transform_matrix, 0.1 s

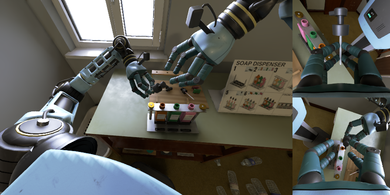R 368 61 354, -20 50 -84, 81 57 15, 34, tips 19 -25 131, 19 26 131, -19 25 131, -19 -25 131. L 367 150 234, -45 -74 -50, -88 27 39, 0, tips 19 6 130, 19 -9 130, -19 -9 130, -19 6 130. Base. Camera 123 35 532, 57 28 -77, 44 -90 0
right matrix: -0.553 0.808 -0.201 0.368 0.650 0.570 0.502 0.061 0.520 0.147 -0.841 0.354; gripper: 0.034; thumb: 0.019 -0.025 0.131; index: 0.019 0.026 0.131; middle: -0.019 0.025 0.131; ring: -0.019 -0.025 0.131
left matrix: 0.153 -0.881 -0.448 0.367 -0.611 0.272 -0.744 0.150 0.777 0.387 -0.496 0.234; gripper: 0.000; thumb: 0.019 0.006 0.130; index: 0.019 -0.009 0.130; middle: -0.019 -0.009 0.130; ring: -0.019 0.006 0.130
base: 0.000 0.000 0.000

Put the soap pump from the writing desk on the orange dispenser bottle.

right matrix: -0.553 0.809 -0.197 0.368 0.649 0.567 0.507 0.060 0.522 0.153 -0.839 0.354; index: 0.019 0.025 0.131
left matrix: 0.189 -0.832 -0.522 0.350 -0.512 0.370 -0.775 0.124 0.838 0.414 -0.356 0.259; thumb: 0.018 -0.005 0.125; index: 0.019 0.009 0.121; middle: -0.019 0.008 0.121; ring: -0.019 -0.010 0.121
